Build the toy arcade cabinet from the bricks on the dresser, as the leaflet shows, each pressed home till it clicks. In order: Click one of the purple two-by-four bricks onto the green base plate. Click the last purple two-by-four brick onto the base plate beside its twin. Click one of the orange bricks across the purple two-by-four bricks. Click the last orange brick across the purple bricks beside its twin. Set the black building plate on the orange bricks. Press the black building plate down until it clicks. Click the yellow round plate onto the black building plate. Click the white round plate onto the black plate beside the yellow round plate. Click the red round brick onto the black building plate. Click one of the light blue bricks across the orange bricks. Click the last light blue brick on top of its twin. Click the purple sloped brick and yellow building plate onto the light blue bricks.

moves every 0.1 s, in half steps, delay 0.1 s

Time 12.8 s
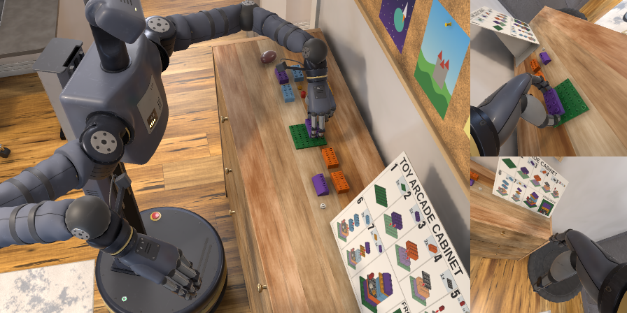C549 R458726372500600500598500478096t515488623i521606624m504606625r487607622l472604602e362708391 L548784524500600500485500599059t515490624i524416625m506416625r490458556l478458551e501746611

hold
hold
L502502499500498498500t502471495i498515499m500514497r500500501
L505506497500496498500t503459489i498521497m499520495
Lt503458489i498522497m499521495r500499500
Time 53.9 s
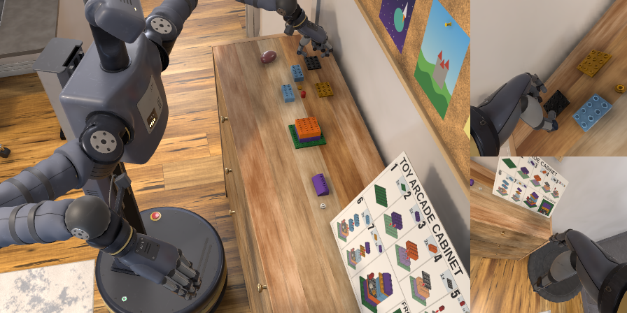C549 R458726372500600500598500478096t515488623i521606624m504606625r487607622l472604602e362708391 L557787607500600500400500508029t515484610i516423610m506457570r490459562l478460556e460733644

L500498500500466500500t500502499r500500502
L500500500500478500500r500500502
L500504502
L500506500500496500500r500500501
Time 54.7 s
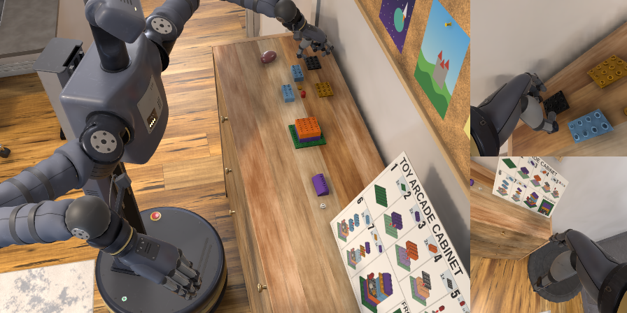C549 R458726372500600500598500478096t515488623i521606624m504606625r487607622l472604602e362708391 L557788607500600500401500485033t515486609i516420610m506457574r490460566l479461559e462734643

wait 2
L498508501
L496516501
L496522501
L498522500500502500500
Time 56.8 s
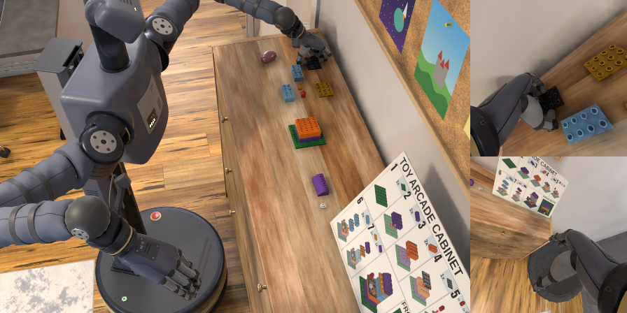C549 R458726372500600500598500478096t515488623i521606624m504606625r487607622l472604602e362708391 L556796607500600500401500486026t516482608i516424608m506456572r490460564l479461557e462735643

Lt501486495m500500497r500500497l501499498
Lm500500497r500500497l500500498
L500502500m500500497r500500497l500500498
L500498500
L500492500m500500497r500499497l500499498
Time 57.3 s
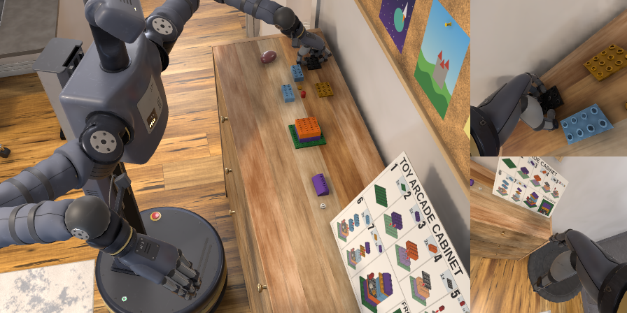C549 R458726372500600500598500478096t515488623i521606624m504606625r487607622l472604602e362708391 L556796607500600500401500486026t516481607i516424608m506456568r491460560l479460554e462735643

L500484500
L500476500m500500497r499499498
L500468500m500499498r499499499l500499499
L497456489
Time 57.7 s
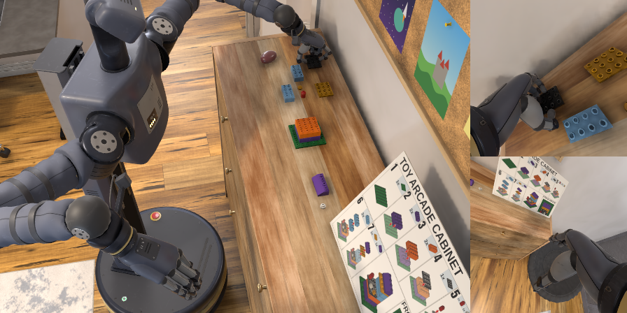C549 R458726372500600500598500478096t515488623i521606624m504606625r487607622l472604602e362708391 L556792607500600500401500486026t516481607i516424608m506456564r490459557l479459552e462734643

L493442471
L489434446498500500500r500498499
L482438417496500499500
L477448395
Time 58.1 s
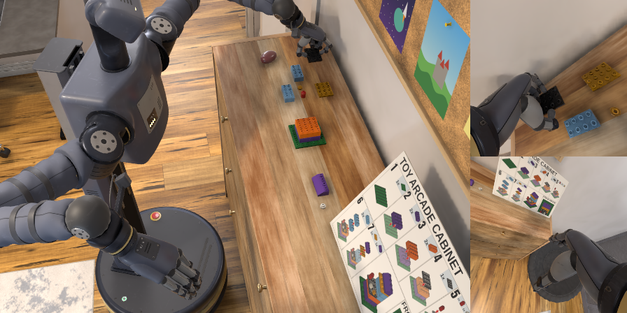C549 R458726372500600500598500478096t515488623i521606624m504606625r487607622l472604602e362708391 L555781601500600500401500486026t517481607i516424608m506455563r490458556l478458551e463734643

L476462384498498501500
L475476380496498501500
L473486378496500501500e571518456
L473494378496500501500e575518447
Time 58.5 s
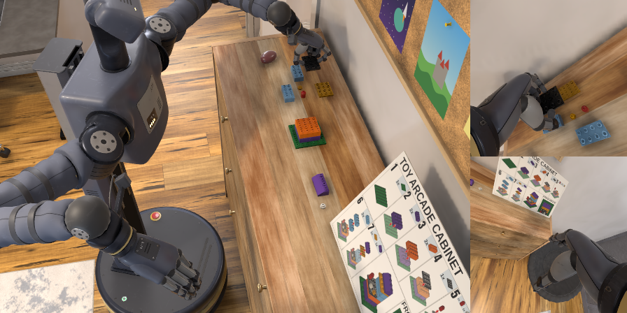C549 R458726372500600500598500478096t515488623i521606624m504606625r487607622l472604602e362708391 L549772574501600496401500485026t517481607i516424608m506455563r490457556l478458551e478738635

L473500378e580520436
L472506377496500499500e579522425
L473510378496500499500e574524420
L474514384496500501500e567524416
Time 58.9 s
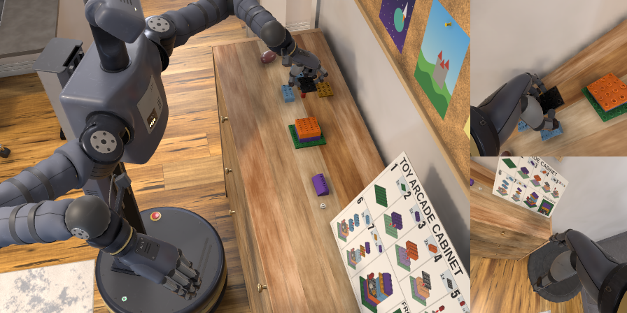C549 R458726372500600500598500478096t515488623i521606624m504606625r487607622l472604602e362708391 L544772551501600494401500484026t517481607i516424608m506455563r490457556l478458551e491742624

L476520393496500501500e559520416
L481522413
L485522436498500500500
L490520460
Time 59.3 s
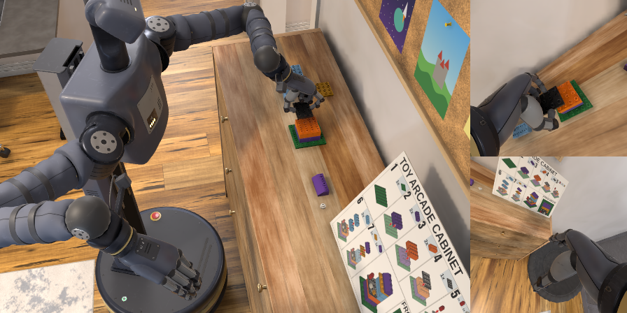C549 R458726372500600500598500478096t515488623i521606624m504606625r487607622l472604602e362708391 L540776528501600492401500484026t517481607i516424608m506455563r490457556l478458551e504746607

L493518478
L498514491
L499512498
hold
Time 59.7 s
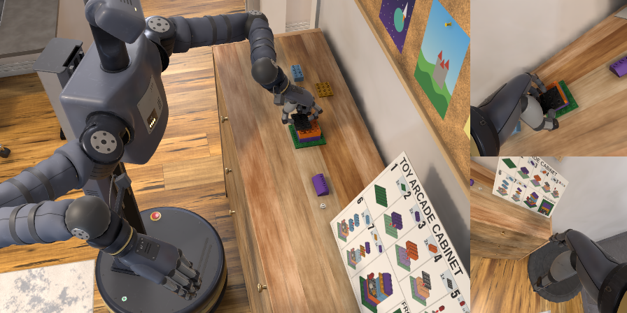C549 R458726372500600500598500478096t515488623i521606624m504606625r487607622l472604602e363708391 L538780522501600491401500484026t517481607i516424608m506455563r490457556l478458551e506749601

L500502500
hold
hold
L498504500496502499500
L496508499493504496500
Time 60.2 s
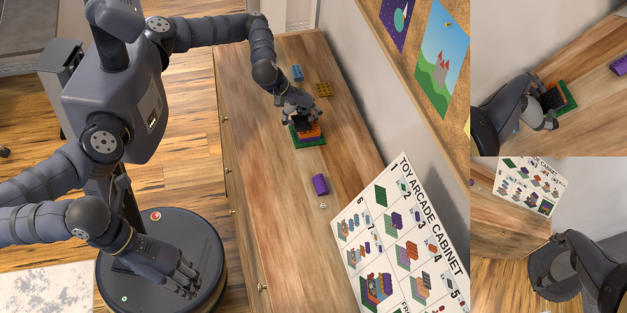C549 R458726372500600500598500478096t515488623i521606624m504606625r487607622l472604602e362708391 L538781522501600491401500484026t517481607i516424608m506455563r490457556l478458551e506749601

hold
L500502502
hold
L500502500
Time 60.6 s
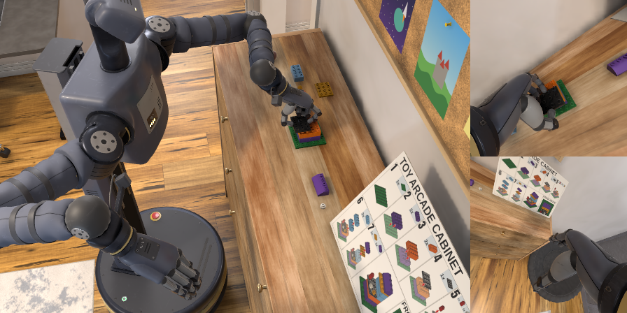C549 R458726372500600500598500478096t515488623i521606624m504606625r487607622l472604602e362708391 L538782522503599488401501486026t517481607i516424608m506455563r490457556l478458551e504750603

hold
hold
hold
hold
L500502500498500501500
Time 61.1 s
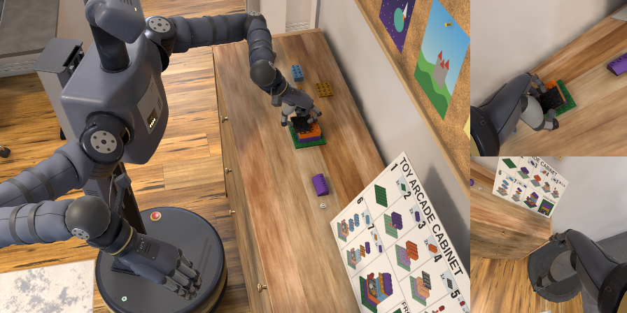C549 R458726372500600500598500478096t515488623i521606624m504606625r487607622l472604602e363708391 L538782522503599488401501486026t517481607i516424608m506455563r490457556l478458551e504750603

L500502502
L500504502
L500504502
L500506500
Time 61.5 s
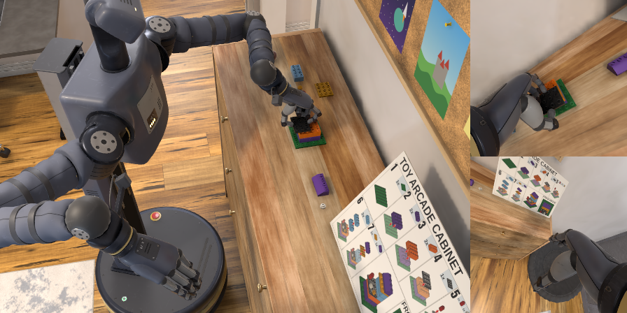C549 R458726372500600500598500478096t515488623i521606624m504606625r487607622l472604602e363708391 L538783522502599487401500486026t517481607i516424608m506455563r490457556l478458551e504751604

L500506500
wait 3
L500500500t499493498i501507498
Lt500499500i500501500
Lt499502500i500499500
L500498500t500503501i500497501
L500494500t499504503i499496503
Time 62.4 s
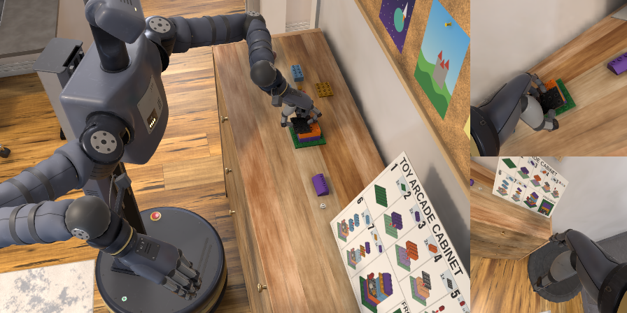C549 R458726372500600500598500478096t515488623i521606624m504606625r487607622l472604602e362708391 L538783522502599487401500486028t516482607i516424608m506455563r490457556l478458551e504751604

L500490500i499496504
L500486500i499498502m500501504r500501502l500501502
L498484500t500501501m500501507r500502506l500501503
L486486497508498502500m500501507r500501504l501503504
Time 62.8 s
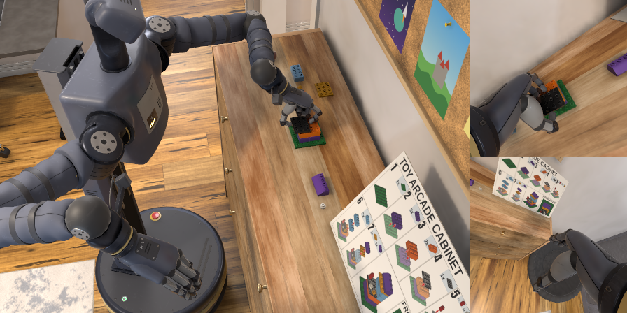C549 R458726372500600500598500478096t515488623i521606624m504606625r487607622l472604602e362708391 L538781522502599487401500486034t515486610i515419611m506456564r490457556l478459552e504750604

L477488494516498502500t500501500m500500506r500503504l501501505
L475494494518498503500m500500504r500502504e520480470
L477502494516496504500m500500503l500500503e517478473
L486508498510498502500r500500502e510482486
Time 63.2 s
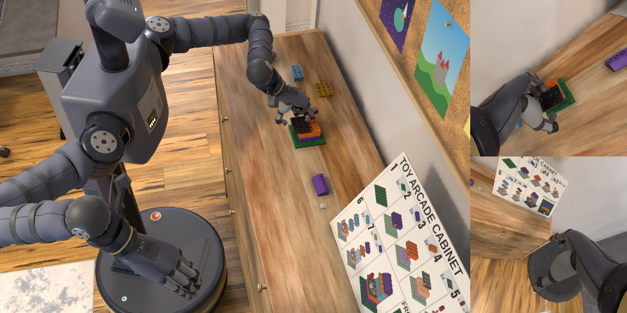C549 R458726372500600500598500478096t515488623i521606624m504606625r487607622l472604602e363708391 L534779521501600496401500485034t515487610i515419611m506457573r490460563l479461557e507748599

L496512501r500500502l500500502e503490497
L500514502500500500500
L500514500r500499501
L500522500
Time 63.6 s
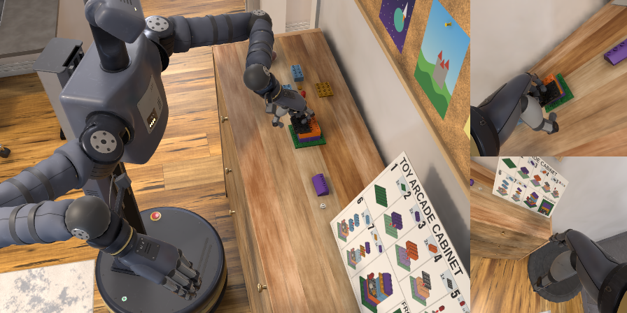C549 R458726372500600500598500478096t515488623i521606624m504606625r487607622l472604602e362708391 L532781521500600500401500484034t515487610i515420611m506457574r490460565l479461560e508745597

L500530502
L500534502i500500502
L498536501
L498538501i500499504
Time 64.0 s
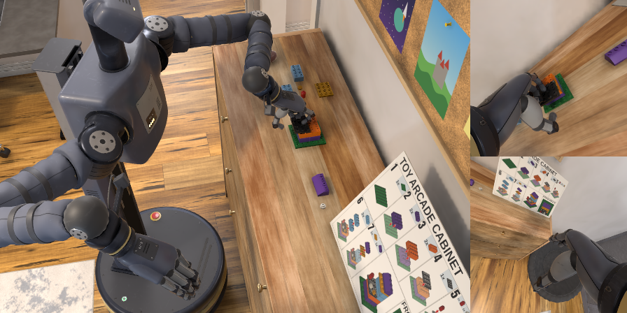C549 R457726372500600500598500478096t515488623i521606624m504606625r487607622l472604602e362708391 L532783521503600499401503483034t515487610i515420608m506457574r490460566l479461560e508747597

L500534502i500499505
L500518500i499498506
L500504500i499497507
L500494502
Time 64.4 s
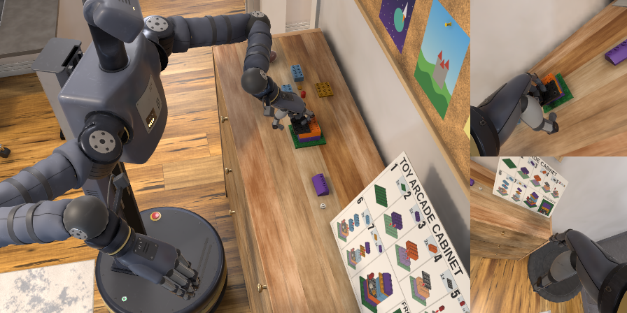C549 R457726372500600500598500478096t515488623i521606624m504606625r487607622l472604602e362708391 L532783521504600499401504483033t515487610i516421609m506457574r490460566l479461560e508747597

L500490502i499496505e504476501
L501492502
Li500497501
Li500500498
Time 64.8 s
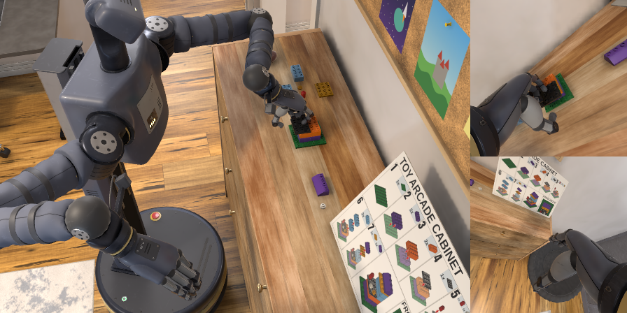C549 R458726372500600500598500478096t515488623i521606624m504606625r487607622l472604602e362708391 L532781521501600500401501484035t515487610i515418615m506457574r490460566l479461560e509744597

Li501500497
L500498500t501496496i501503494
L500488506500502500500t502488496i502511494
L502480517500506500500i501512496
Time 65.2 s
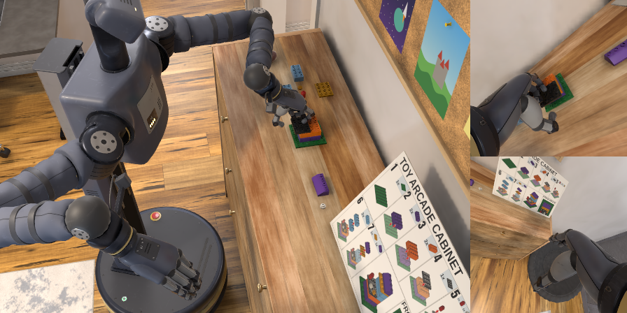C549 R458726372500600500598500478096t515488623i521606624m504606625r487607622l472604602e362708391 L532780521500600500401500484031t516484608i516420610m506457574r490460566l479461560e509744598

L507478539500516500500t501489499i501510499
L511480561500526500500
L516488584500534500500i500505500
L516496597500538500500t499507500i500502499l500500499
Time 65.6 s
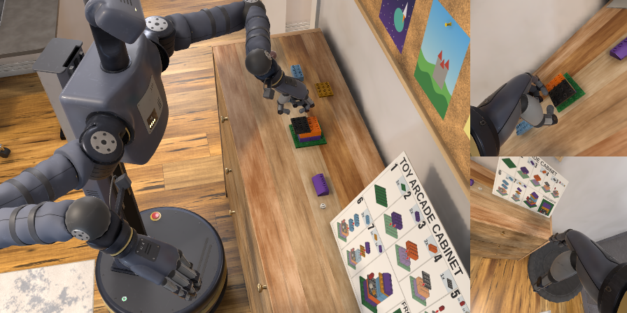C549 R458726372500600500598500478096t515488623i521606624m504606625r487607622l472604602e362708391 L534776534500600500400500501012t517471606i517433608m506457574r490460566l479461560e500740614

L517502601498542500500t500501499i501507498m500500498r500500498l500500498
L517508601498542500500t500499500i500502500m500499500r500500501l501500500
L519514602500542500500m500500501r500500501
L520518600500542500500t500501500i500500501l500500501
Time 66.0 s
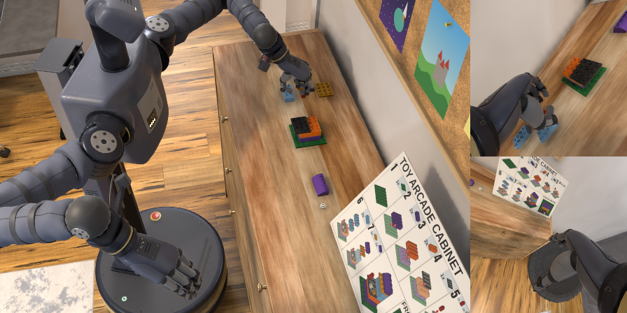C549 R458726372500600500598500478096t515488623i521606624m504606625r487607622l472604602e363708391 L537777553500600500404500528011t517473606i518436607m506457573r490460566l479461559e483738631

L517524593500538500500t501496498i501505498m500500499r500500498l500500499
L516530584500534500500t501498500i500499500m500499500r499500500l500501500
L512532565500526500500t500497499i500501499r500500499l500500499
L509532544498518500500t500500501i500497501m500500501r500500501l500500501
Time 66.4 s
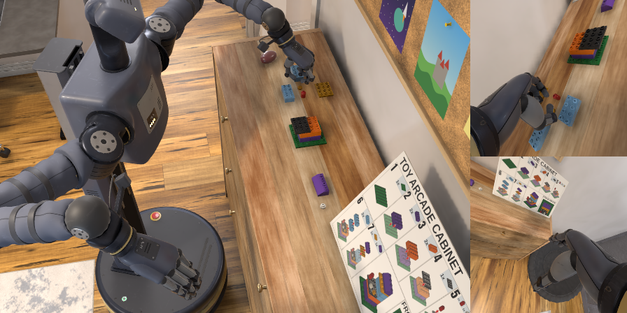C549 R458726372500600500598500478096t515488623i521606624m504606625r487607622l472604602e362708391 L541783572499600500415500552008t518470606i518437607m506456573r490460565l479461559e466734642

L504528524500510500500t500501501i500499501
L501522511
L500516502500502500500
L500510500
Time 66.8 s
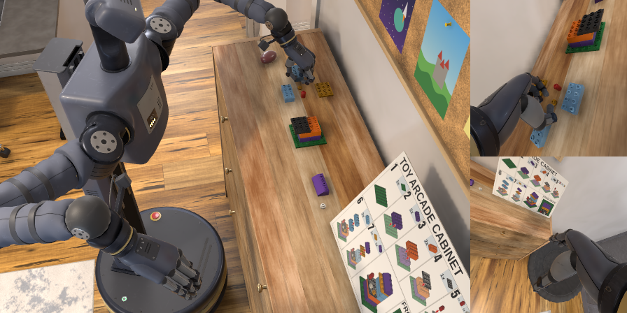C549 R458726372500600500598500478096t515488623i521606624m504606625r487607622l472604602e362708391 L542788576500600500418500558009t518471606i518436608m506456574r490460566l479461560e462734643

L500506500
L500504500
hold
hold
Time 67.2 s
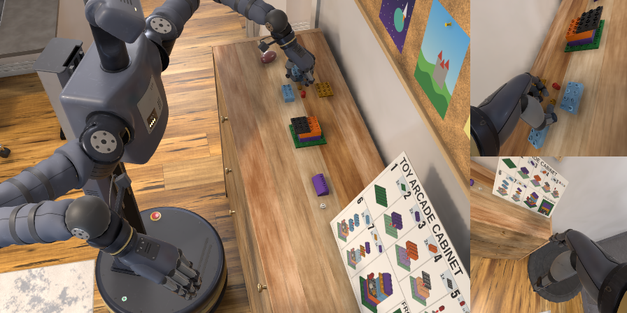C549 R458726372500600500598500478096t515488623i521606624m504606625r487607622l472604602e362708391 L542789576500600500419500558010t518471607i518436608m506456574r490460566l479461560e462734643

hold
L502508499
L507514498
L507518498
L502520499
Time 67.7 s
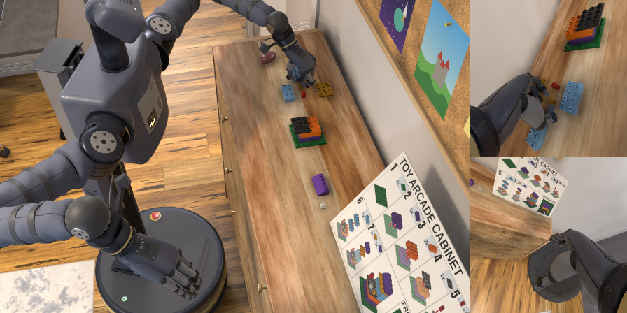C549 R458726372500600500598500478096t515488623i521606624m504606625r487607622l472604602e362708391 L543791576500600500419500558010t518471607i518436608m506456574r490460566l479461560e463735643

L500518498
L500512500500500498500
hold
L500502500
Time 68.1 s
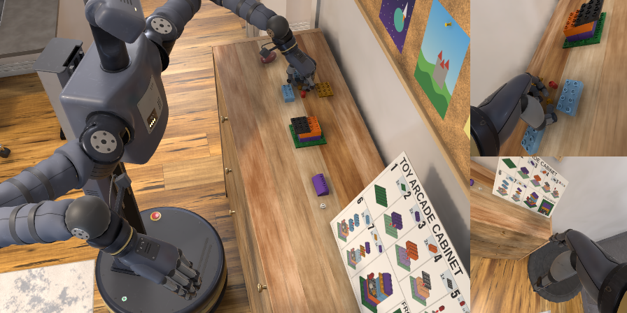C549 R458726372500600500598500478096t515488623i521606624m504606625r487607622l472604602e362708391 L543794576500600500419500558010t518471607i518436608m506456574r490460566l479461560e464735642

hold
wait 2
Lt500495500i500505500
hold
Li501505500
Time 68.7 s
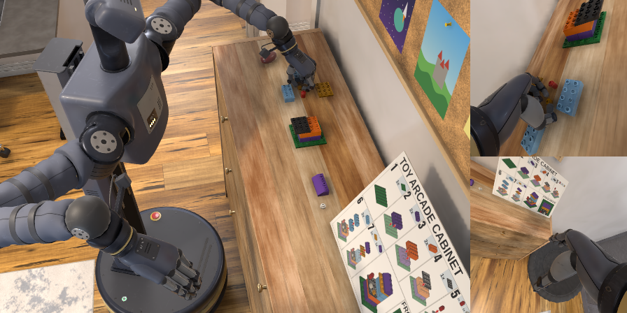C549 R458726372500600500598500478096t515488623i521606624m504606625r487607622l472604602e362708391 L543795576500600500419500558006t518468607i518438608m506457574r490460566l479461560e464735642

Lt500498500i501505500
Lt500502499i500502499
Lt500498498i500504497m500500498r500500498l500500498
Lt501494496i501506496m500500497r500500497l501500497
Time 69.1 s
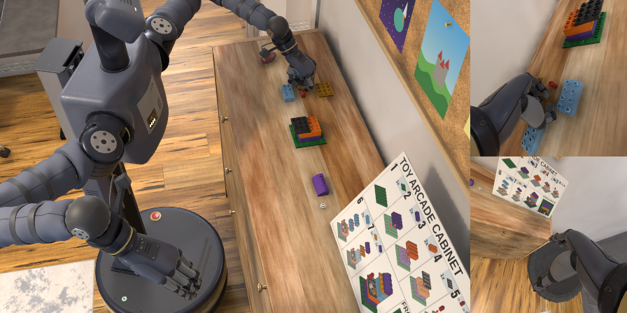C549 R458726372500600500598500478096t515488623i521606624m504606625r487607622l472604602e362708391 L543794576500600500419500558004t518468607i518442608m506457574r490460566l479461560e464735642

Lt501493496m500500497r500500497
Lt500491496i501508497m500500497r500500497l501499497
Lt500492496i501508496m500500497r500500497
Lm500500497r500500497l500500498
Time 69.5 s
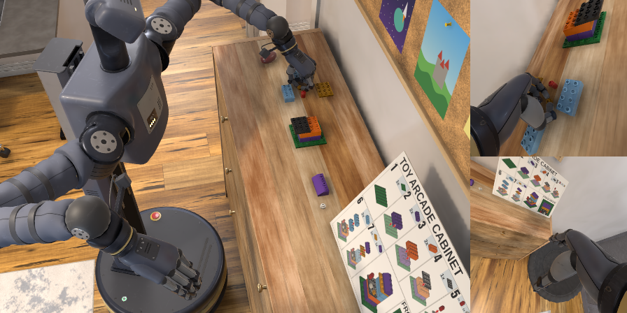C549 R458726372500600500598500478096t515488623i521606624m504606625r487607622l472604602e362708391 L543795576500600500419500558003t518467606i518441609m506456570r490460562l479460556e464735642

Li502509495m500500497r500500497l500500498
hold
L500492500m500500497r500499497l500499498
L500478500
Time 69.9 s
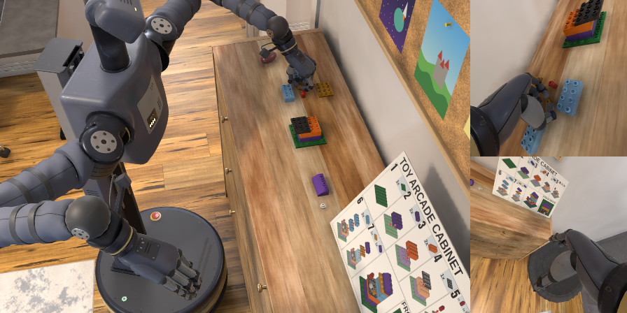C549 R458726372500600500598500478096t515488623i521606624m504606625r487607622l472604602e362708391 L543794576500600500419500558003t518467607i519441609m506456566r490460558l479460553e464735642

L500458494
L499438481500498500500m500499498r500499499l500499498
L496434451e527496490
L495442416500496500500e554502475
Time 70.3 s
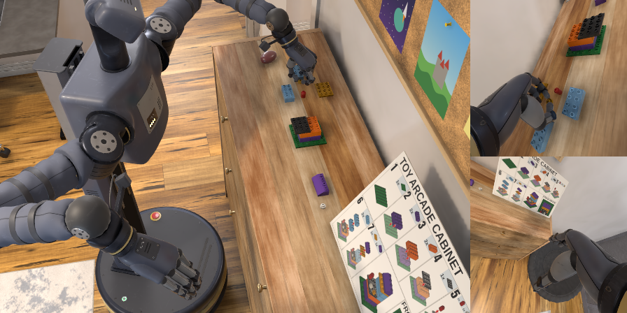C549 R458726372500600500598500478096t515488623i521606624m504606625r487607622l472604602e362708391 L543784573500600500418500557004t518467607i519441609m506456564r490459557l478459551e464735642

L493454391500494500500m500499499r499499499e577512458
L492468378500492500500e588512448
L492478376500492500500
L492484376500492500500
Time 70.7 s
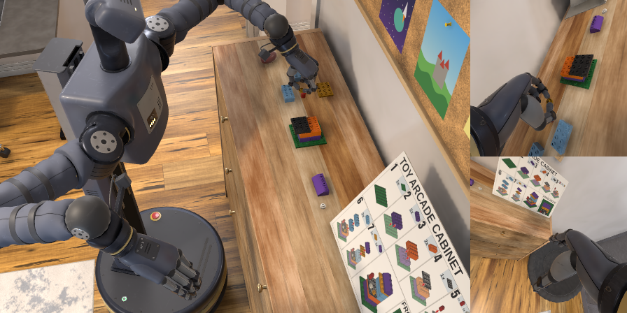C549 R458726372500600500598500478096t515488623i521606624m504606625r487607622l472604602e363708391 L541775546500600500415500553004t518467607i519441609m506455562r490458556l478458551e484737631

L491492380500492500500
L491498388500492500500
L493506407500494500500
L495510431500496500500
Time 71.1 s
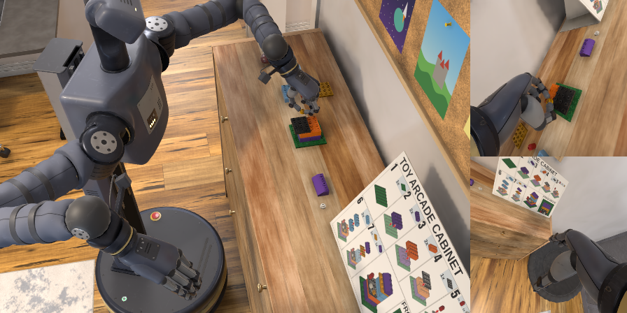C549 R458726372500600500598500478096t515488623i521606624m504606625r487607622l472604602e363708391 L540774525500600500413500549004t518467607i519441609m506455562r490458556l478458551e498739617

L497514456
L498514477
L499514489
L499510496
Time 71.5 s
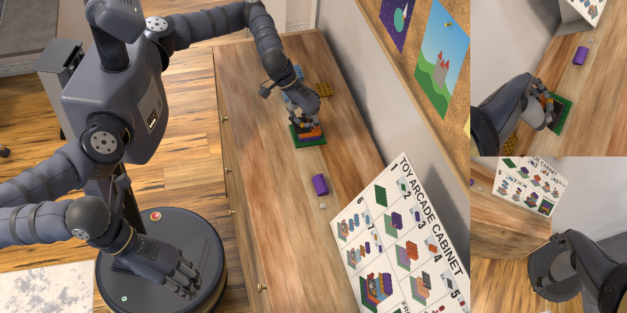C549 R458726372500600500598500478096t515488623i521606624m504606625r487607622l472604602e363708391 L539777516500600500412500547004t518467607i519441609m506455562r490458556l478458551e504741608

L500506500
hold
hold
L500500500500498500500
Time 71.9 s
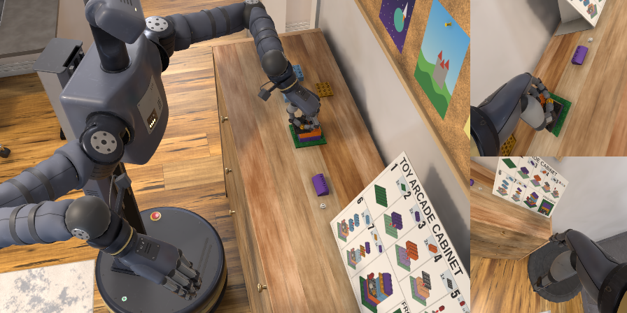C549 R458726372500600500598500478096t515488623i521606624m504606625r487607622l472604602e363708391 L539778516500600500412500547004t518467607i519441609m506455562r490458556l478458551e504742607

hold
hold
L501504502
L503508505
